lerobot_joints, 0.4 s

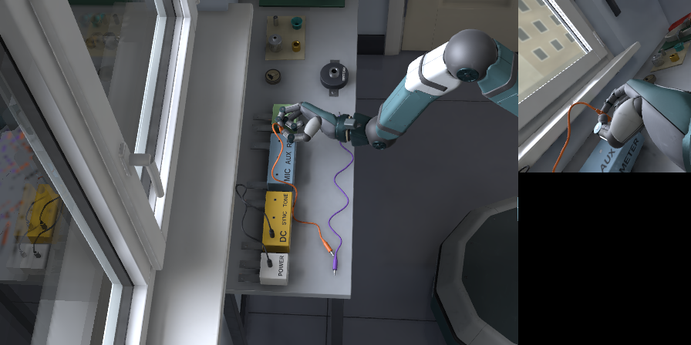R joints 1 44 117 -64 85, 707 23 81, 80 59 -15, 59 -81 -1, 0, tips 18 37 105, 20 55 107, 7 45 63. Torso joints 478. Camera 400 1032 1766, 17 -46 -87, -97 -22 -7
{"j1.pos": 1.1, "j2.pos": 43.6, "j3.pos": 117.1, "j4.pos": -63.5, "j5.pos": 85.3, "grip.pos": 0, "thumb_x.pos": 18.2, "thumb_y.pos": 36.8, "thumb_z.pos": 105.5, "index_x.pos": 20.2, "index_y.pos": 55.3, "index_z.pos": 107.4, "middle_x.pos": 6.7, "middle_y.pos": 44.8, "middle_z.pos": 62.9, "t1.pos": 478.1}

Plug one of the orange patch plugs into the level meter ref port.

{"j1.pos": 0.7, "j2.pos": 47.2, "j3.pos": 114.1, "j4.pos": -67.2, "j5.pos": 90.6, "grip.pos": 0, "thumb_x.pos": 20.2, "thumb_y.pos": 47.8, "thumb_z.pos": 99.5, "index_x.pos": 21.2, "index_y.pos": 43.3, "index_z.pos": 98.4, "middle_x.pos": 6.8, "middle_y.pos": 44.4, "middle_z.pos": 63.2, "t1.pos": 478.1}
